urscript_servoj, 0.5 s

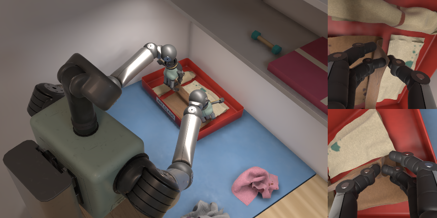R joints 35 -13 -29 65 7 -69 148, 724 66 71, 52 14 -84, -43 -80 -40, 0, tips 0 -12 146, 23 19 146, 0 6 145, -23 20 146. L joints 53 12 -2 45 -59 -76 -131, 758 283 87, 27 -2 -96, 96 -6 27, 0, tips 0 13 146, 23 -18 147, 0 -1 138, -23 -20 146. Torso joints 771. Base. Camera -284 -606 1349, 50 47 -73, 69 -73 1
servoj([0.6176, -0.2212, -0.5014, 1.1265, 0.1246, -1.2109, 2.5901]) # right
rq_move(255) # right
set_thumb([0.000, -0.012, 0.146]) # right
set_index([0.023, 0.019, 0.146]) # right
set_middle([0.000, 0.006, 0.145]) # right
set_ring([-0.023, 0.020, 0.146]) # right
servoj([0.9296, 0.2128, -0.0429, 0.7862, -1.0294, -1.3238, -2.2785]) # left
rq_move(255) # left
set_thumb([0.000, 0.013, 0.146]) # left
set_index([0.023, -0.018, 0.147]) # left
set_middle([0.000, -0.001, 0.138]) # left
set_ring([-0.023, -0.020, 0.146]) # left
set_torso([0.771])
set_base([0.000, 0.000, 0.0000])

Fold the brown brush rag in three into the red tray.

servoj([0.6225, -0.2345, -0.4938, 1.1097, 0.1237, -1.2507, 2.5861]) # right
set_thumb([0.000, -0.008, 0.144]) # right
set_middle([0.000, -0.002, 0.141]) # right
servoj([0.9624, 0.2061, -0.0298, 0.7070, -1.0439, -1.3561, -2.2953]) # left
set_thumb([0.000, 0.008, 0.144]) # left
set_index([0.023, -0.019, 0.147]) # left
set_middle([0.000, 0.006, 0.134]) # left
set_ring([-0.023, -0.021, 0.147]) # left
set_base([0.000, 0.000, 0.0001])
